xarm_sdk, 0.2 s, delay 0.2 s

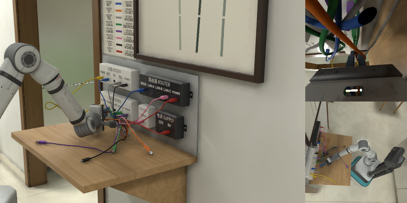R 437 547 72, 18 98 0, 1 0 -100, 10. Base. Camera 754 -1305 564, -6 97 -23, 100 6 0
arm.set_servo_cartesian([437.4, 547.0, 71.8, -89.9, -0.8, -10.6])
arm.set_gripper_position(78)
base.move(0.0, 0.0, 0.0)

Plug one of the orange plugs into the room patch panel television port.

arm.set_servo_cartesian([439.7, 548.8, 72.5, -90.0, -0.6, -8.3])
arm.set_gripper_position(0)
